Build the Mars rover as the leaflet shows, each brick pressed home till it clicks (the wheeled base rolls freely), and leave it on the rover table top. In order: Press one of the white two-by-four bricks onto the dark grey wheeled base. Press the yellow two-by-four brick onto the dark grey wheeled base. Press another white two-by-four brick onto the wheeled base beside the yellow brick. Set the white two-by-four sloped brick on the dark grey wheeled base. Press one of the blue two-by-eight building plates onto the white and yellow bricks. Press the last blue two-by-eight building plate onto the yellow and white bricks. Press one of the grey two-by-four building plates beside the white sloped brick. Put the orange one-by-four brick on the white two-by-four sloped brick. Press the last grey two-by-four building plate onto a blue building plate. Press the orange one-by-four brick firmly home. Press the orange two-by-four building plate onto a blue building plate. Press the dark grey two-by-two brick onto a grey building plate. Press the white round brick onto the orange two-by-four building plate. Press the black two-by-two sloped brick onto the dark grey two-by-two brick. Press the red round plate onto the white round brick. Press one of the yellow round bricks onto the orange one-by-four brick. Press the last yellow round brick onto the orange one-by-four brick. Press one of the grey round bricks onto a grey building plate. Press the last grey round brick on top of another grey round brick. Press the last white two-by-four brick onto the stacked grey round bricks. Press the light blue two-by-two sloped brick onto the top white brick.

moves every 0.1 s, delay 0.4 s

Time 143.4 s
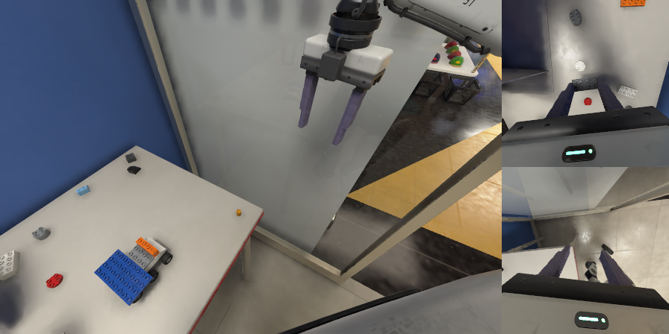C547 R540568342500600500571500429075e604522308 L368619263499600500410499543057e372541188 E485547

L552500517501503499500
L553500515500503499500e499488543
L552500513500503499500e502488545
L550499512e505488545
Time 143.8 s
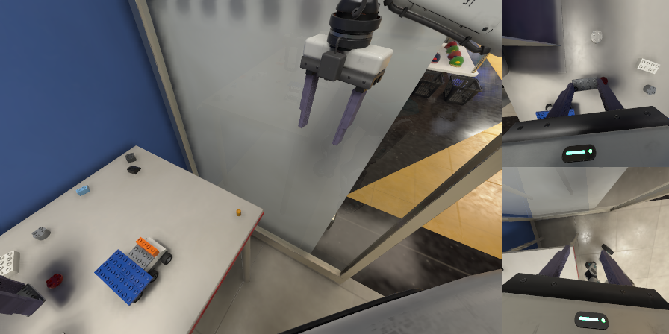C547 R540568342500600500571500429075e604522308 L390619272499600500411499546057e369536201 E485547

L543499509500502499500e507493540
L533500507e508495533
L518501503500501499500e504498516
L506500501
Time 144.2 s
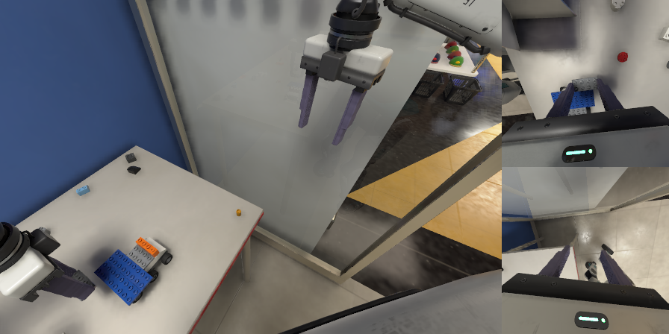C547 R540567342500600500571500429075e604522308 L413619279499600500413500550057e368531220 E485547

hold
hold
hold
L500504501
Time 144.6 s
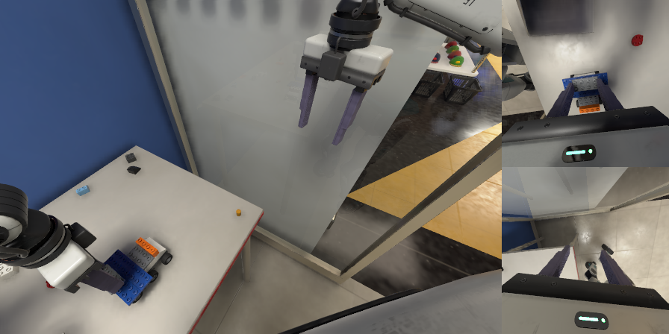C547 R540568342500600500571500429075e604522308 L425619281500600500414500551057e371529234 E485547

L500508501
L500510501500499500500
L500510500
L500508500
L500505500
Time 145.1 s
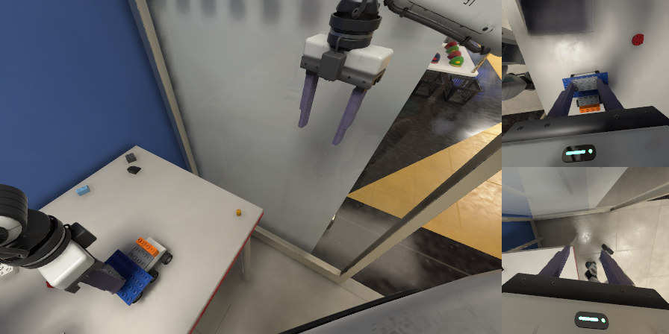C547 R540568342500600500571500429075e604522308 L425620281500600500414500551057e371529234 E485547

L500503500
hold
hold
hold
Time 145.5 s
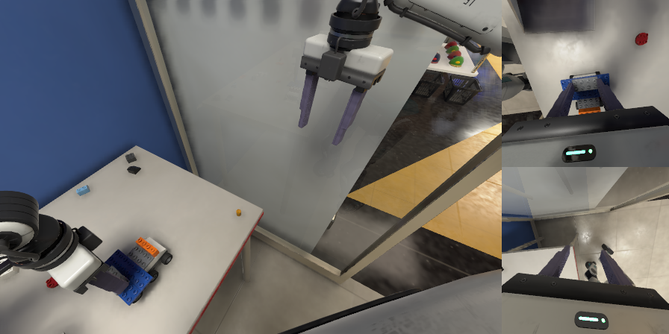C547 R540568342500600500571500429075e604522308 L425624281500600500414500551057e372531235 E485547

hold
L500500500
L500498500500499500500
hold
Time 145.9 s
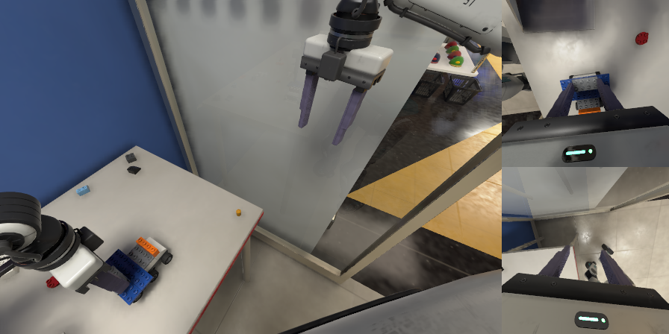C547 R540568342500600500571500429075e604522308 L425624282500600500414500551057e372531236 E485547

L500499499
L500501499
L500504500
L500508500
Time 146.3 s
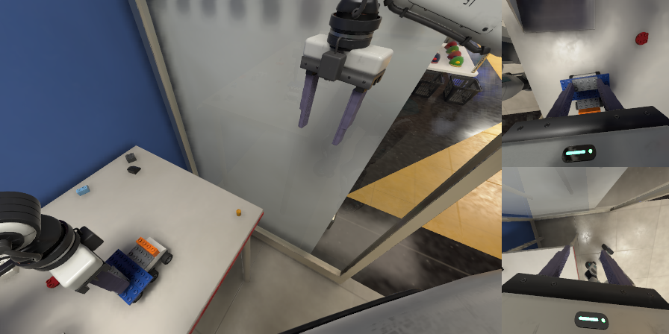C547 R540568342500600500571500429075e604522308 L425624282500600500414500550057e372531235 E485547

L500512500
L499516499
L499518498
L498517497
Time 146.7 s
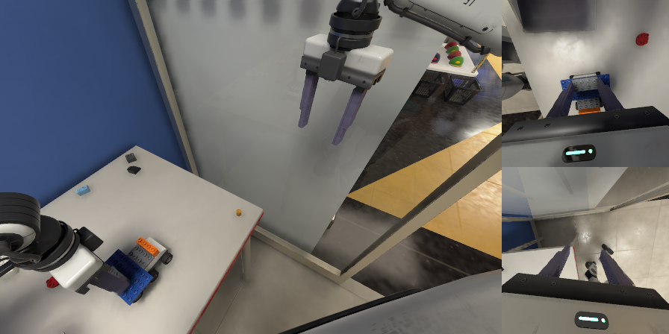C547 R540567342500600500571500429075e604522308 L425625281500600500413500550057e372531236 E485547

L497516496
L497509496
L498502496
L499501498
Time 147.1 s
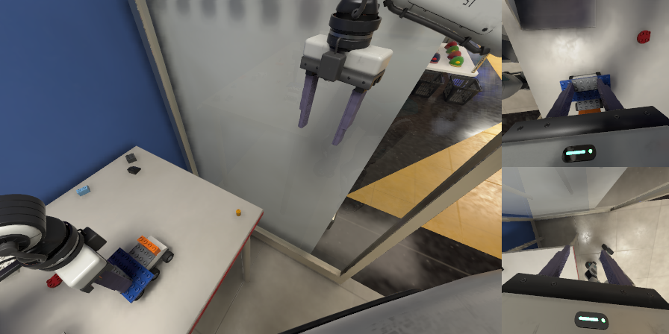C547 R540568342500600500571500429075e603522308 L425626283500600501413500550057e371532237 E485547

hold
hold
hold
L499501500500500500513
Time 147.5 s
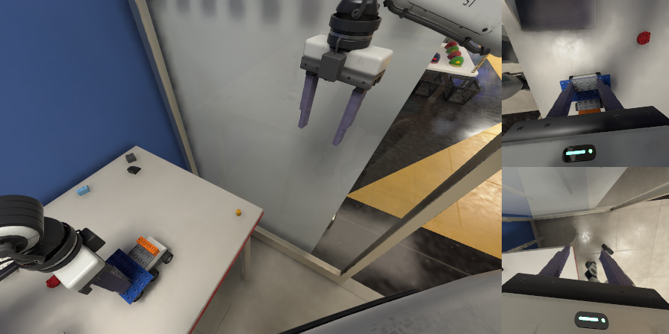C547 R540568342500600500571500429075e604522308 L425626282500600500413500550057e372532236 E485547

hold
hold
L500501500
hold
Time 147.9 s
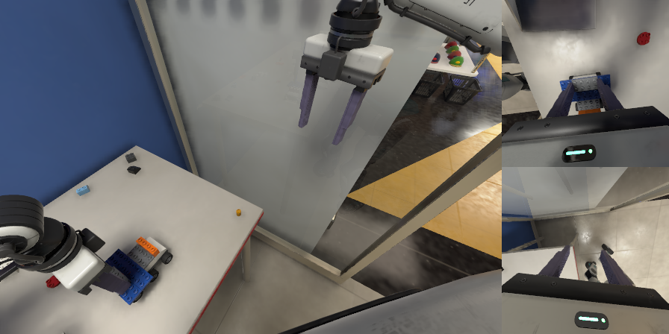C547 R540567342500600500571500429075e604522308 L425626282500600500413500550057e372532236 E485547

hold
L500498500
L500490500
L501483503500500500469
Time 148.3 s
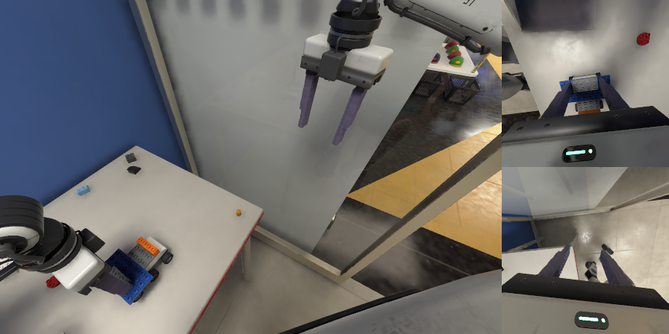C547 R540567342500600500571500429075e604522308 L425626281500600500413500550070e372532236 E485547

L509486516e507490517
L518493530
L522497538
L522498537
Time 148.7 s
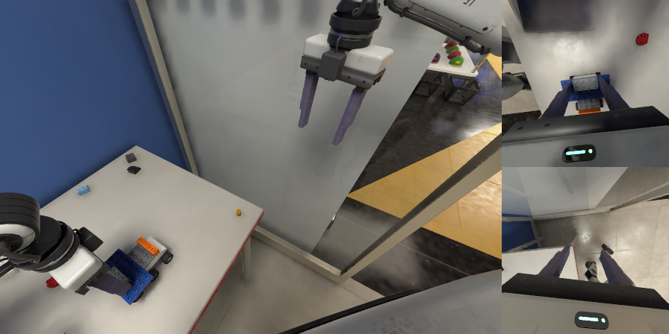C547 R540567342500600500571500429075e604522308 L425623281500600500413500550070e372531235 E485547

L516501526
L509504514
L503506506
L501505502
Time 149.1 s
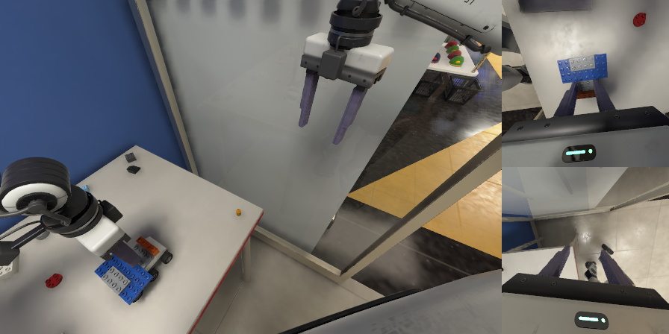C547 R540567342500600500571500429075e604522308 L433620294500600500413500550039e377528247 E485547

L500505500
L500505500
L500507500
L499508500
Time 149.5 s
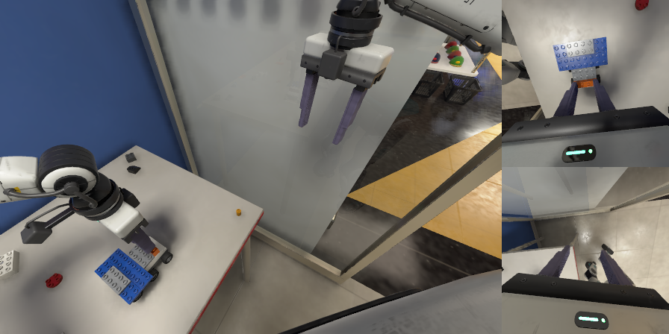C547 R540567342500600500571500429075e604522308 L436621300500600500413500550039e381528255 E485547

L499512499
L499515498
L498515497
hold
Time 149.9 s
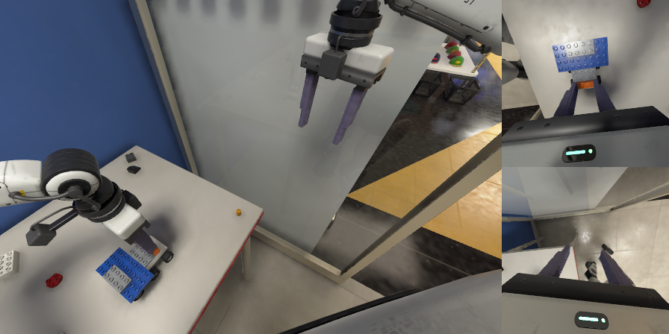C547 R540567342500600500571500429075e604522308 L436623301500600501413500550039e381529256 E485547

L497509496
L497503496
L498501498
hold
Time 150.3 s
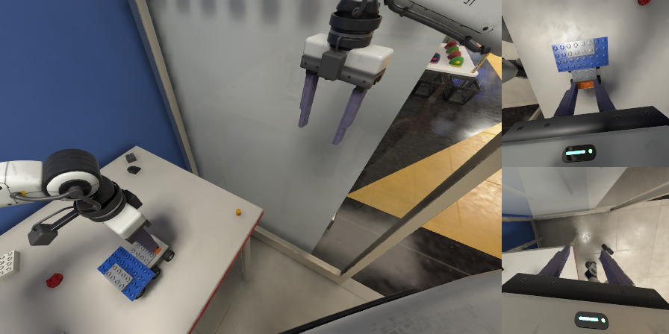C547 R540567342500600500571500429075e603522308 L436623302501600502413500550039e381530256 E485547

hold
hold
hold
hold
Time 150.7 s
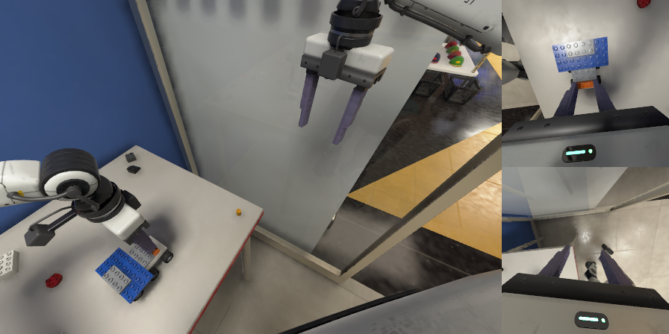C547 R540567342500600500571500429075e604522308 L436622300500600500413500550039e381529255 E485547

L498500499
L493492496e496493493
L486483493500500500522
L473484486
L459490479
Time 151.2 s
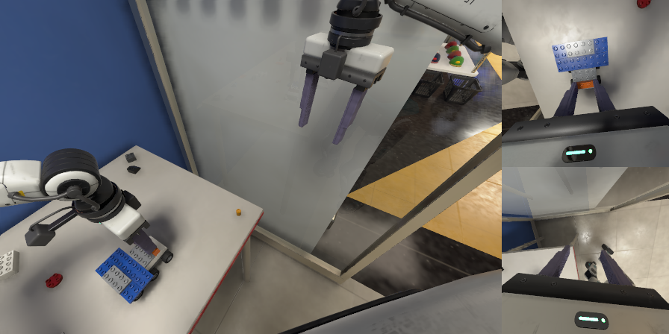C547 R540567342500600500571500429075e604522308 L436623300500600500413500550039e381529256 E485547

L452495475499501500500
L451496475
L451497475
L451498475
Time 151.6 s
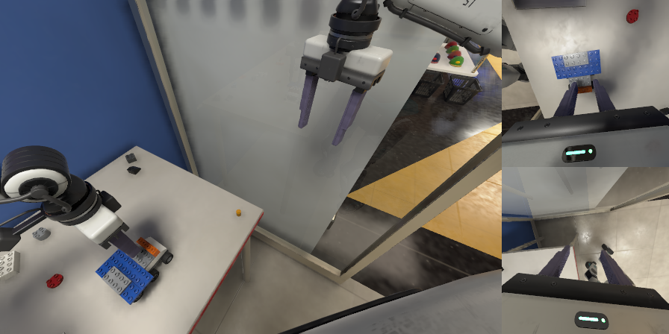C547 R540568342500600500571500429075e604522308 L427618296500600500413500550042e377527248 E485547

L450499474
L450499474500500501500
L450500475
L450500475
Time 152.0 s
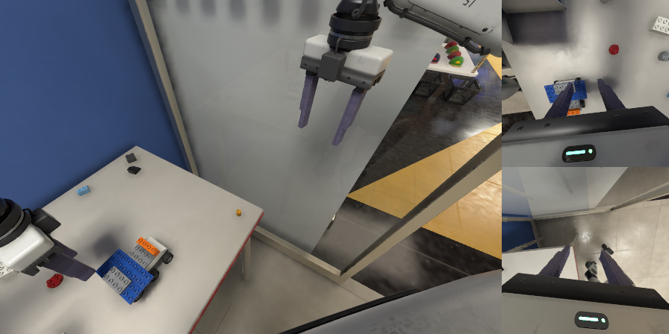C547 R540568342500600500571500429075e604522308 L406616285501600500414501551061e369530224 E485547

L450500475
L450500474e508510471
L451501474e508511475
L451503475500501501500e507510481
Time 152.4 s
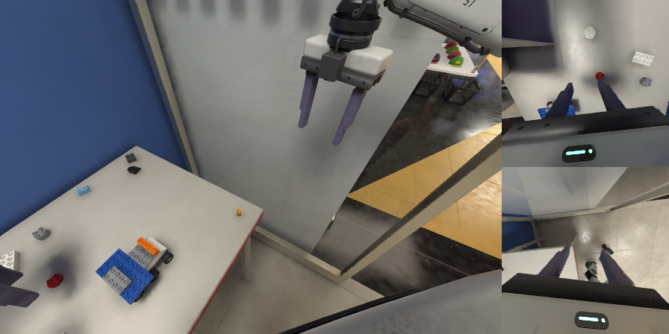C547 R540568342500600500571500429075e604522308 L384616273500600501414500551061e369536202 E485547

L450504475e505507487
L450505474e504504490
L451507475e502502495
L451509476e500501500
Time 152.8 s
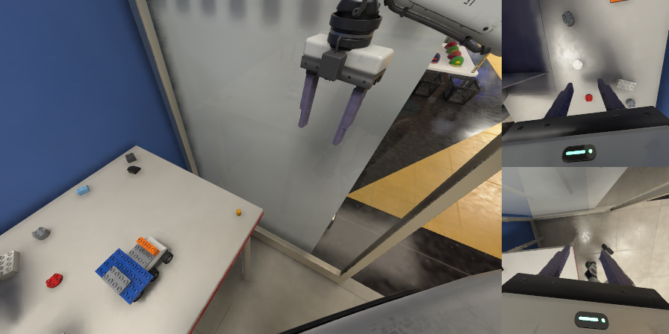C547 R540567342500600500571500429075e604522308 L362615262501600501414500551061e372540189 E485547

L451512476e498499504
L452514476e496497509
L454517477499501501500e495495514
L457519479e493493520
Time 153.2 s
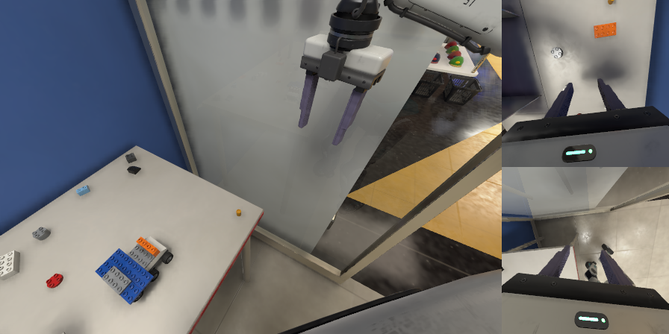C547 R540568342500600500571500429075e604522308 L341618251501600500414500552061e374542184 E485547

L464519483e493492523
L472517487
L484510494
hold
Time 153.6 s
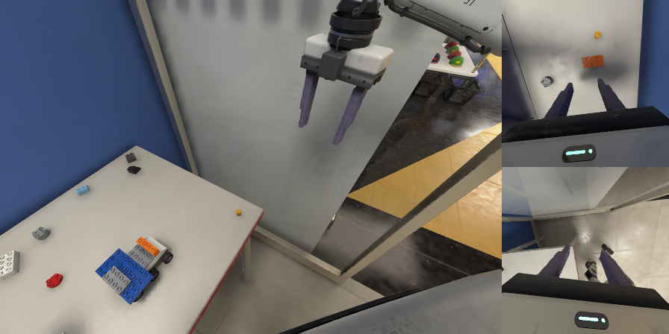C547 R540567342500600500571500429075e604522308 L320625240501600500415501552061e372541187 E485547

hold
L500500500
hold
hold
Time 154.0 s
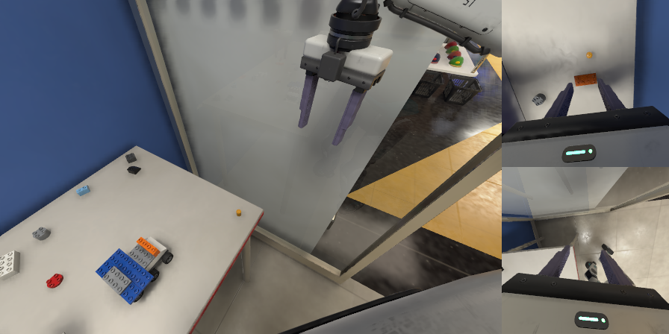C547 R540568342500600500571500429075e604522308 L311631235501600500415501552061e370538196 E485547

hold
L500507500
L500513500
L499516500
L500516500
L500514500
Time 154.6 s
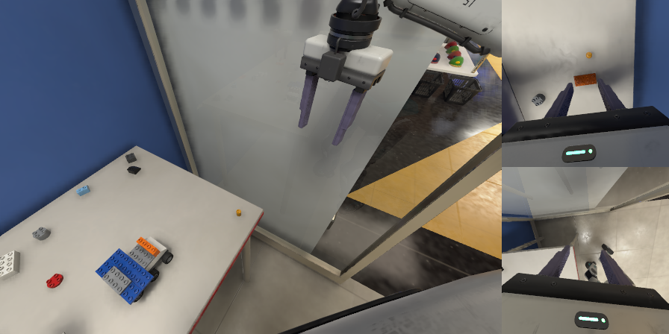C547 R540568342500600500571500429075e604522308 L311631235500600500415500552061e370538196 E485547

L500512499
L500507500e500503502
Le500503499
L500501500
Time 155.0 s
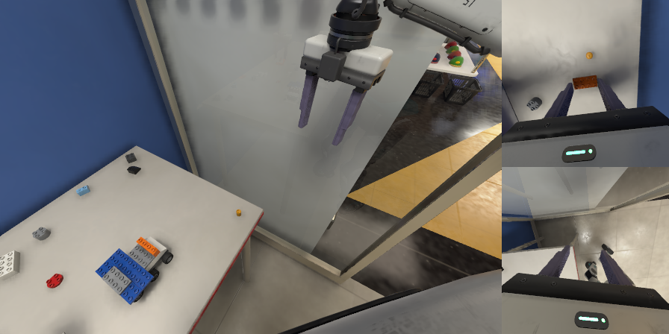C547 R540568342500600500571500429075e604522308 L311637235500600499415500552061e369538200 E485547

hold
hold
L500500500
L500499500500500500460
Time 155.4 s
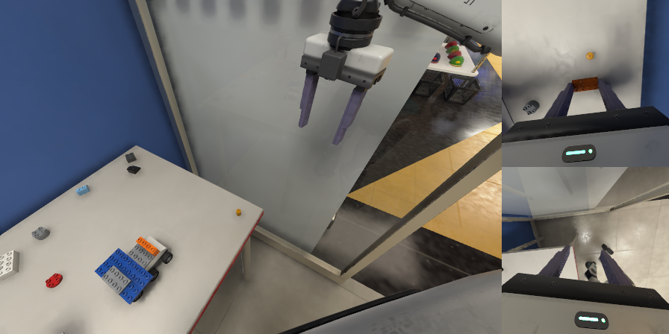C547 R540567342500600500571500429075e604522308 L310640235500600499415500552061e369539202 E485547

L500499500500500500460
L500500500500500500460
hold
hold
L500500500500500500490
